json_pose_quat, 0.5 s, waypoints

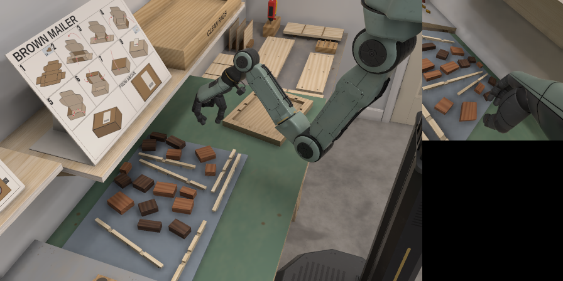R 582 -103 167, 0 0 -100, 97 26 0, 31, tips 19 31 148, 31 82 150, 8 81 150, -13 49 79. Base. Camera 122 996 1050, 30 -71 -64, -93 -36 -3
{"arm": {"position": [0.582, -0.103, 0.167], "rotation": [0.001, -0.610, -0.792, 0.000], "gripper": 0.031, "thumb": [0.019, 0.031, 0.148], "index": [0.031, 0.082, 0.150], "middle": [0.008, 0.081, 0.150], "ring": [-0.013, 0.049, 0.079]}, "base": [0.000, 0.000, 0.000]}

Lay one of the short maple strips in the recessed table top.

{"arm": {"position": [0.557, 0.002, 0.106], "rotation": [-0.001, -0.635, -0.773, -0.003], "gripper": 0.004, "thumb": [0.021, 0.052, 0.144], "index": [0.030, 0.070, 0.148], "middle": [0.008, 0.070, 0.147], "ring": [-0.013, 0.049, 0.076]}}
